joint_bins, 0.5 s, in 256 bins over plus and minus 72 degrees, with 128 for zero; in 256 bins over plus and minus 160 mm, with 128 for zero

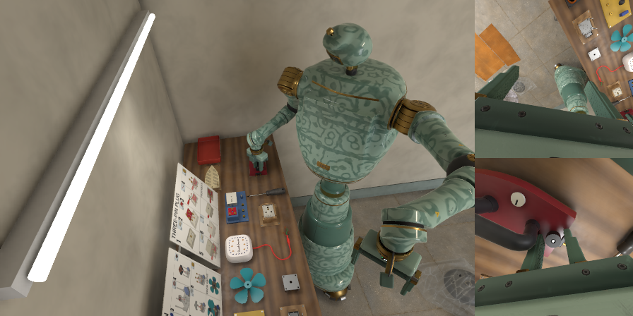R joints -39 15 18 120 54 -102 27, 131 -379 905, -1 0 -100, 5 100 -1, 33. L joints 105 42 -95 62 139 -122 62, 548 365 1314, 0 0 -100, 0 -100 0, 110. Torso joints 535. Base. Camera 969 378 2037, -50 -54 -68, -66 74 -11

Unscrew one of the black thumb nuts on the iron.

121 155 112 128 130 145 66 27 128 128 128 128 128 128 127 255 129 128 128 128
